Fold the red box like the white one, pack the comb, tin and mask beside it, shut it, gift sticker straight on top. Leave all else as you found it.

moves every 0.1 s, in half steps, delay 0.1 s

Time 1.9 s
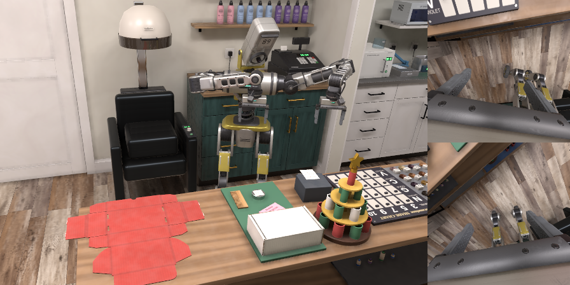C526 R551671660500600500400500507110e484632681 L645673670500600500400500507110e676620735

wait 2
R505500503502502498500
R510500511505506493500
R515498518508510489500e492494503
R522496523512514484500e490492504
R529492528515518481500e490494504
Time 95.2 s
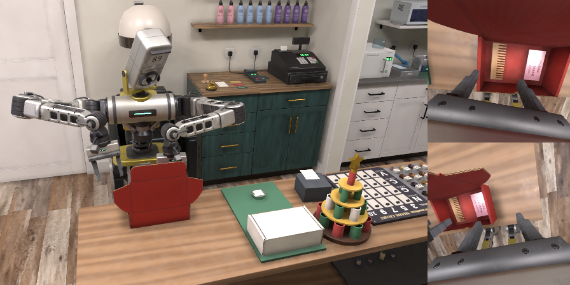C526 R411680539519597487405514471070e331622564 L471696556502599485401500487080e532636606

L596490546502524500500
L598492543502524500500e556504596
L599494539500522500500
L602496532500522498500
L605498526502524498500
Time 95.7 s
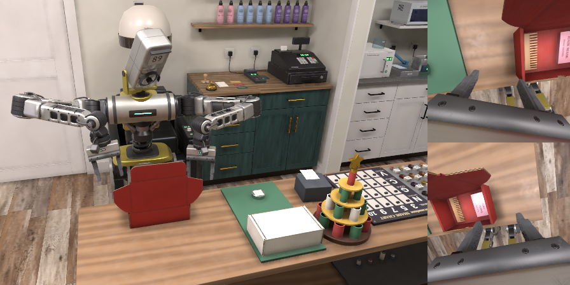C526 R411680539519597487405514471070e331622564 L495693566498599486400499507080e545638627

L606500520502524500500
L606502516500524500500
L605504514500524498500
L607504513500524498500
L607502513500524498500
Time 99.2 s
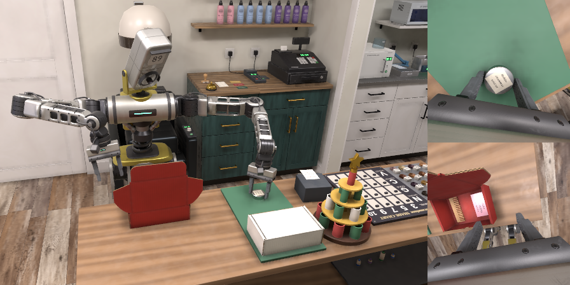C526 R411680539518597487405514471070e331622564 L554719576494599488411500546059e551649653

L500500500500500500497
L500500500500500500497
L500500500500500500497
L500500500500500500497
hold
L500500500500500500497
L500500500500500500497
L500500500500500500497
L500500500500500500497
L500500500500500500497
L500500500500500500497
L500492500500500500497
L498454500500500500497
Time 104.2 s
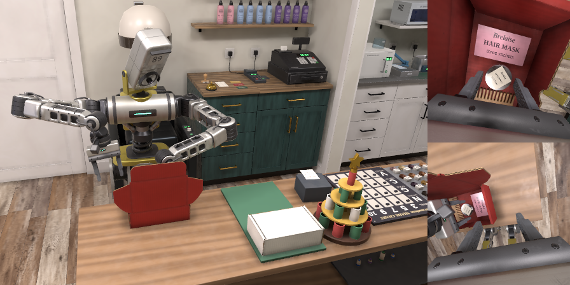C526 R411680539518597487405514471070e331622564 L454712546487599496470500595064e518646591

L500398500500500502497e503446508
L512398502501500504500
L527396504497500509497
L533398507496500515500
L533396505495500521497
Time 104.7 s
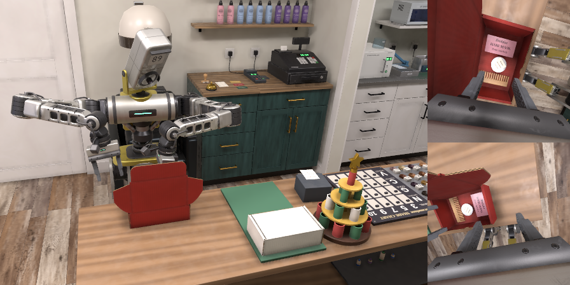C526 R411680539518597487405514471070e331622564 L458684547480598494469500595058e523635597

L531396503495500521500e535474539
L530398497493500521497e526472534
L529402479493500521500
L527412455495500521497
L527442429498500512500
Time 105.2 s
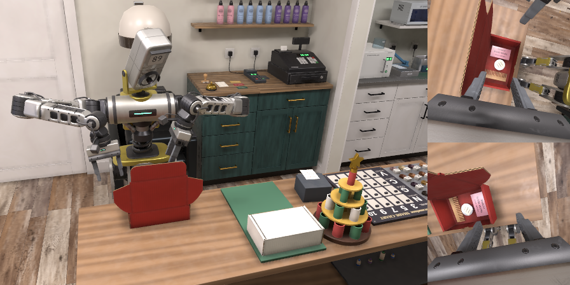C526 R411680539518597487405514471070e331622564 L466659544463592488469500595049e529630604

L525474417499500504496
L516494445
hold
L502502498500500498500
hold
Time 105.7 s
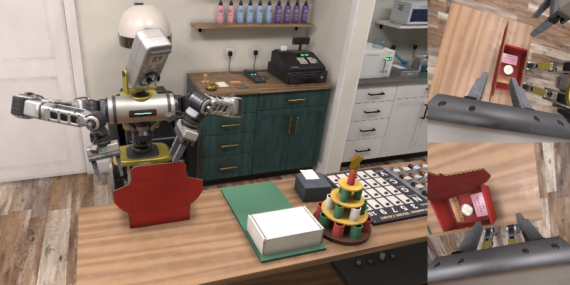C526 R411680539518597487405514471070e331622564 L470653531459591488470499595045e522629598

hold
hold
hold
L489522496
L479544493e499514494
L474554492e499516494
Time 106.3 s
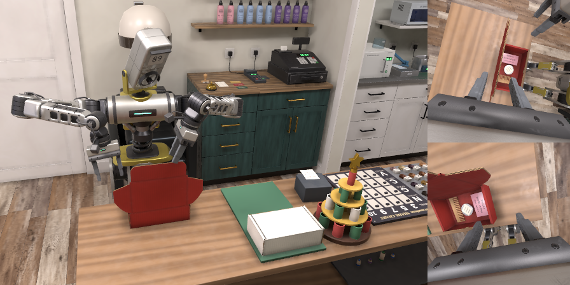C526 R411680539518597487405514471070e331622564 L468656531460591488470499595045e522630597

L479548493
L487532496
L496510499
hold
L500498500500500500460
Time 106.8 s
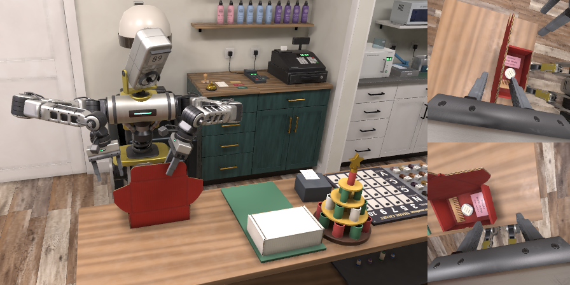C526 R411680539518597487405514471070e331622564 L465664530460591488470499595045e522633596

L500500500500500500460
L500500500500500500460
hold
hold
hold
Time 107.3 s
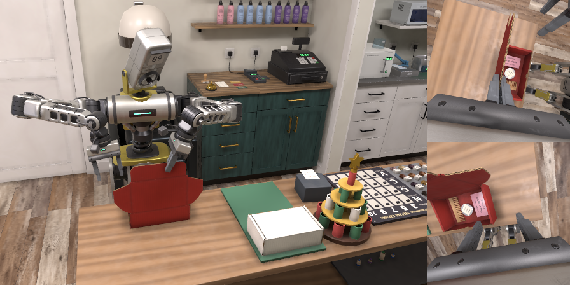C526 R411680539518597487405514471070e331622564 L465664530460591488470499595002e522633596

L500500502498500500500
L499500506485500496500
L497502509470500493500
L496504513464500490500
L496506513464500490500
L496506511464500490500
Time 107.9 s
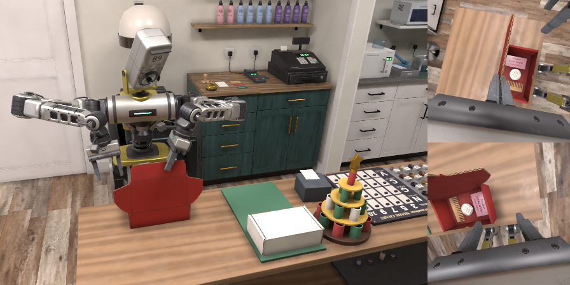C526 R411680539518597487405514471070e331622564 L464664532465589472470517594002e527633601

L497508509464500490500e527496532
L497510509464500490500
L497512509464500488500
L497514509464502488500
L499514508464502490500
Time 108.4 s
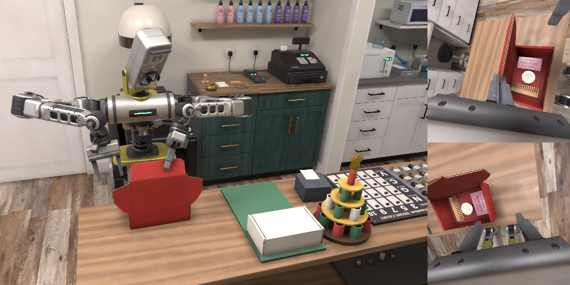C526 R411680539518597487405514471070e331622564 L463666535475577441474553580002e535633610

L497514509466502489500
L497514509466500489500
L499516506466500489500
L499516506466500489500
L499516506466500489500
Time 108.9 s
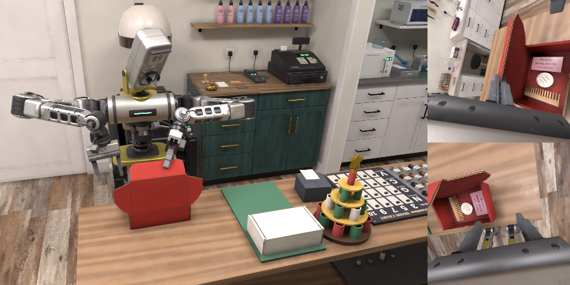C526 R411680539519597487405514471070e331622564 L462667538482555418482580558002e538638613

L499516504468500489500
L499516504468500489500
L499516504466500489500
Re500502500 L498516502466500489500e499540496
L500516502468500489500
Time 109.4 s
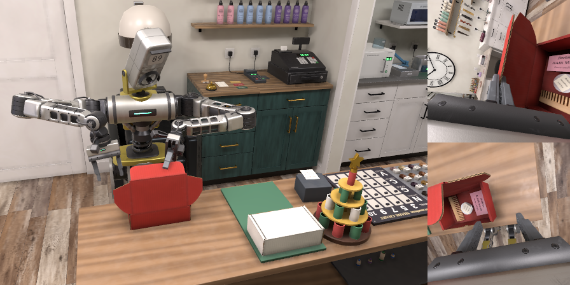C526 R411680539518597487405514471070e331622564 L461670540486529405490595531002e538647612

L500514502468500489500
L500514502468500489500
L500514500468500489500
L500514500466500489500
L502514500466500489500e489536498
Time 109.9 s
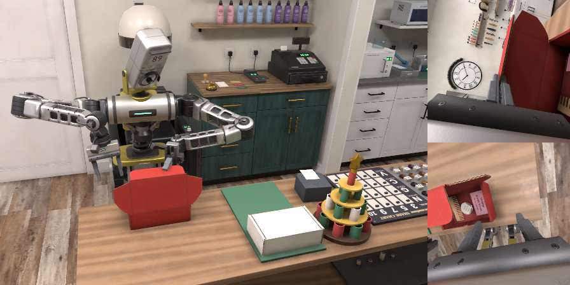C526 R411680539518597487405514471070e331622564 L461673541487496401501600495002e537661612

L502512500470498491500e491524493
L502504498496498499500e497502496
L503496493523498506500
L503492493536500510500
L503492493536500510500
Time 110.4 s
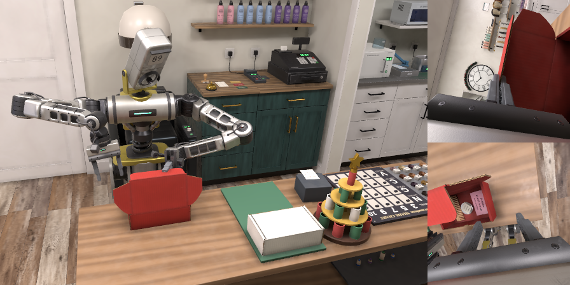C526 R411680539518597487405514471070e331622564 L461673541487492401503600492002e537660611

L503492491534500511500
L505492491534500511500
L505492491536500510500
Re500502500 L504492489536500510500e502446502
L504492489536498510500
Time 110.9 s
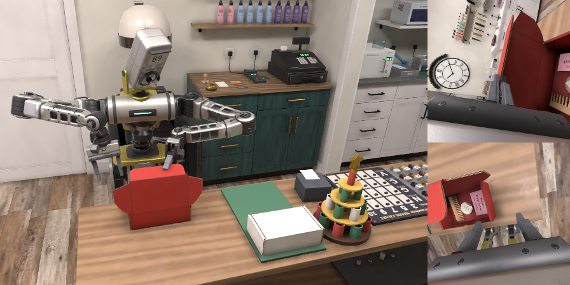C526 R411680539518597487405514471070e331622564 L462670539486524404492597525002e538647612

R500498498500498500470 L504492489536498510500
R496492490498484498500 L504492489536500510500
R495484483496470499500 L504494489534500511500
R493480479496464499500 L504494487534500511500
R493478479496462499500 L504494489534500511528
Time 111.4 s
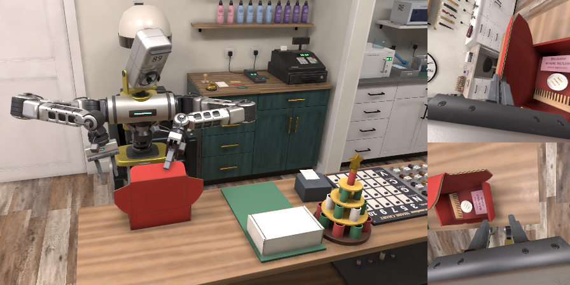C526 R411678537520597488409514460040e330623564 L463668536482550415484584552002e538638613

R492480477496462499500 L501496494521500507500
R495480479494462499500e496500503
R495478479494462499500
R493478479494462499500 L503496506500498500510
R493480479496462499500 L521476529
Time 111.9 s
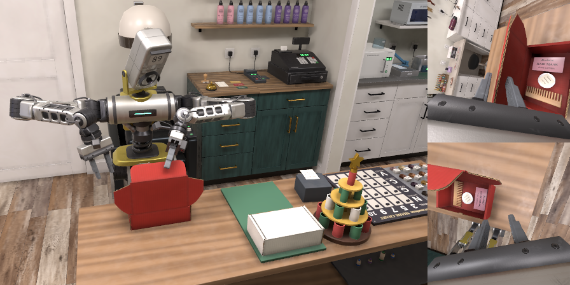C526 R409672532525596492429513431040e329625565 L463667535479562424480573565030e537635613

R493480479496462499500 L541458552502500500500
R495480481494462499500 L556468546512500502500
R497482478494462499500 L561488525523498504500e522490551
R498484474496462499500 L560502509531498505500
R502484475496462499500 L556506507535498505500
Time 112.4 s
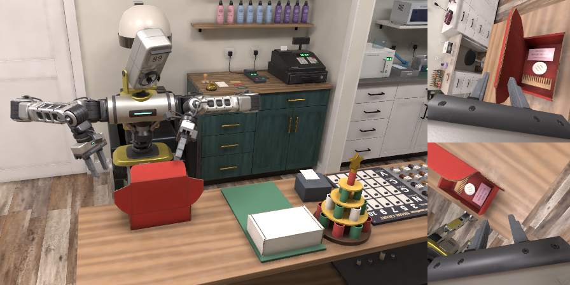C526 R407666525529596497461509408040e331626563 L476660544479570431477565573040e543632626

R510488476494464499500 L554506508537498506500
R515496477494464499500e526496486 L554506508539498506500
R519502481494462499500e528498485 L554506508539498506500
R523506482493462497500e530502483 L549506504537498506500
R526508486495462497500 L546510497537498506500
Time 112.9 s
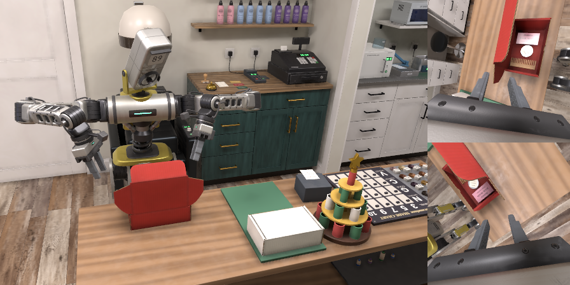C526 R411665519530595503496505400040e338627559 L490662546475588460473534590040e543632625

R526510488496462499500 L541518488537496506500
R526512488494464499500 L525526476537496506500
R524510488494466499500 L507528470535498505500
R515506492496478499500 L499518480521500503500
L499506492
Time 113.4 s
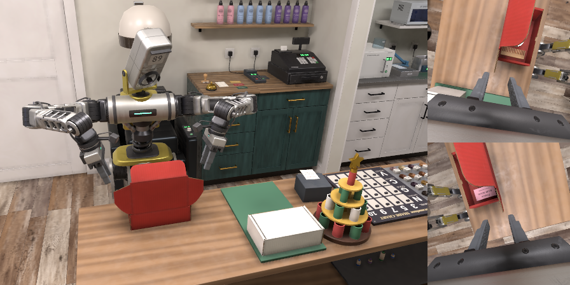C526 R417667516530595509527500404040e345628555 L497667542471595488470503595040e537632614

L502498500500498498500
hold
hold
B499500501
B490500505
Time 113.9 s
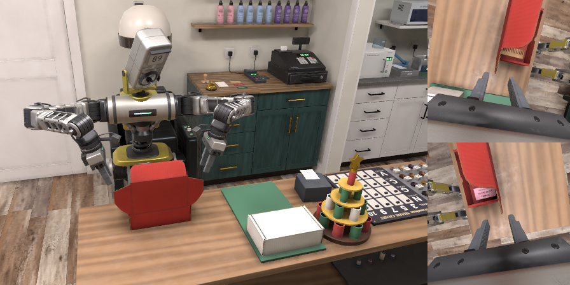C526 R418668516530595509530500405040e346629555 L497667540471595491470500595040e536632612

B475500513
B463499521
B460499523
L500500502 B467499518
L499502496 B483500509
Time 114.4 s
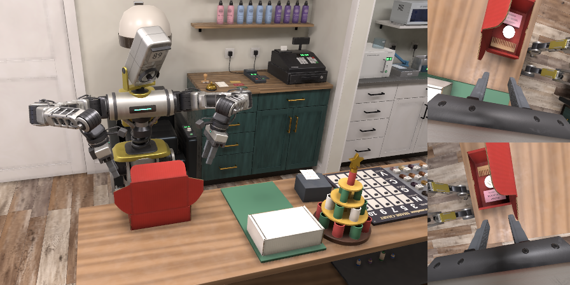C526 R421667529529595510535500406040e347629564 L499667558471595489465500594040e534632631

hold
hold
L502502498
hold
hold
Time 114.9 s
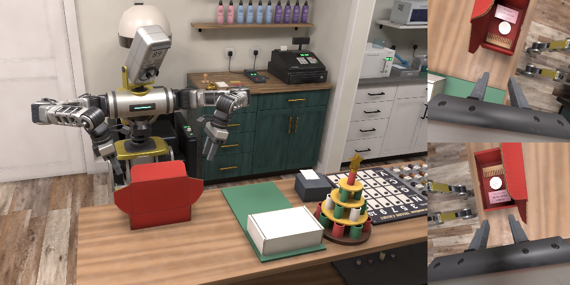C526 R421668533529595511536500407040e347629567 L499667563472595489463500593040e533632637

hold
hold
hold
R495502466498504500500 L497502456498504500500
R491504431498506498500 L494506412496508499500
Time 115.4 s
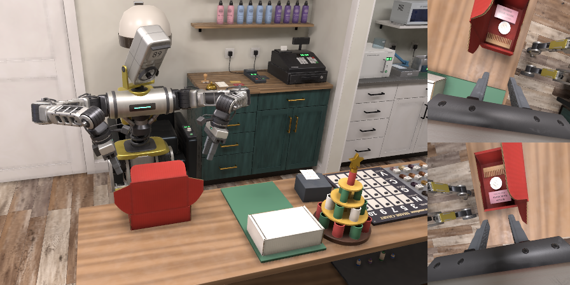C526 R421667532529595511536499407040e347629567 L499667562472595488463500593040e533632637

R489508417498508498500 L491510394498508498500
R488510425496508499500 L494508400498508498500
R496514452 L494514434
R505526483 L490526473
R512536500 L491538491498500500500
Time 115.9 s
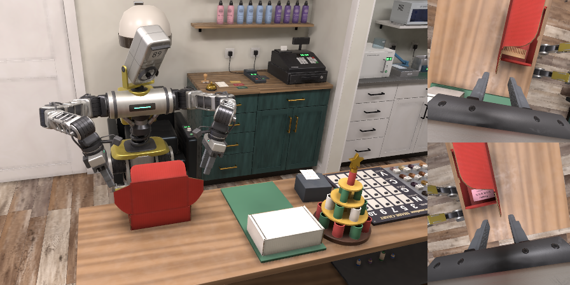C526 R420672515531595507531497405040e355632564 L497671540471595489469502595040e515634617

R515544504e500512498 L487546494e506514501
R514550502 L485548492
R515548504 L485548494
R511532502 L491532495
L498512498
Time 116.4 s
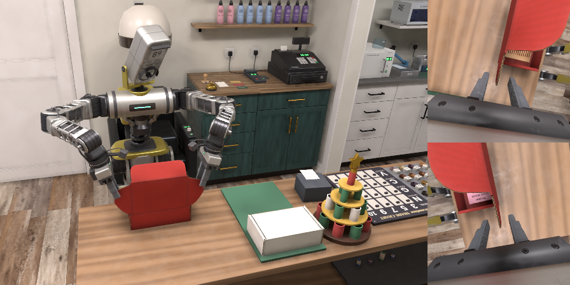C526 R423683516530595507531497405040e356636563 L493683538471595488470503595040e516638616

hold
hold
R500500500500500500460 L500500500500500500460
hold
hold
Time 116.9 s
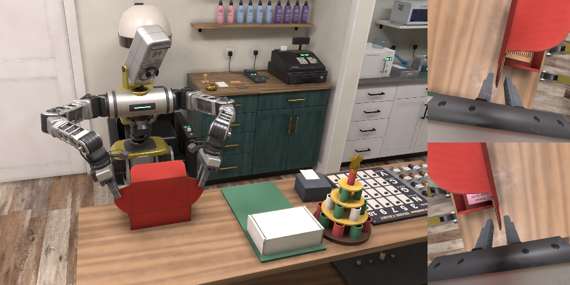C526 R423683516530595506531497405008e356636563 L493683538471595488470503595007e516638616

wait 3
R500500500500502500500
R499500506500514500500 L499500504500488500500
R498500511500528500500 L496500511500472500500
R498500514500536498500 L494500513500464500500
R498500514500538498500 L492500513500462502500
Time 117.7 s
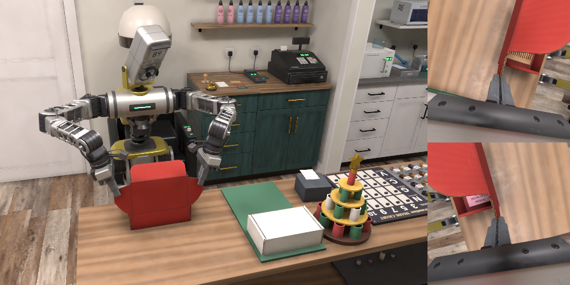C526 R423683517531595503521497402002e353636564 L493683539473595485460503592002e519638619

R501500516502538500500e475484510 L492500513500462502500
R501500516502538500500 L490500514500462502500e518486522
R502500516500538498500 L490500512500460502500
R502500514500538498500 L487500510500460502500
R504500514502538500500 L487500508500462502500
